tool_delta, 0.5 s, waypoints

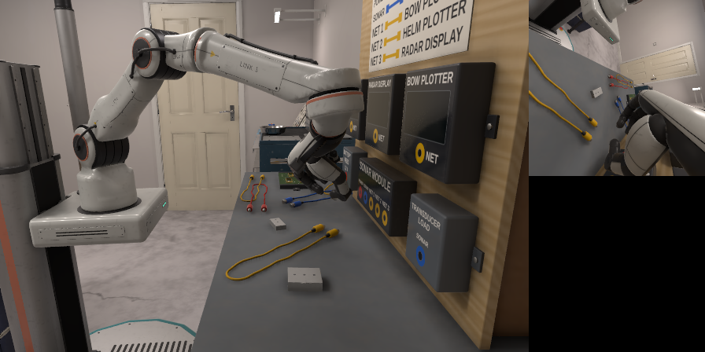R 145 223 731, 48 81 32, -55 0 83, 14, tips 24 42 155, 24 92 156, 9 61 105, -14 57 94, -30 55 85. Base. Camera 1175, 0 23 97, 100 1 0

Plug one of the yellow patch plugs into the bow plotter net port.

R516492535493507487501t500500500i500500500m500500500r500500500l500499500
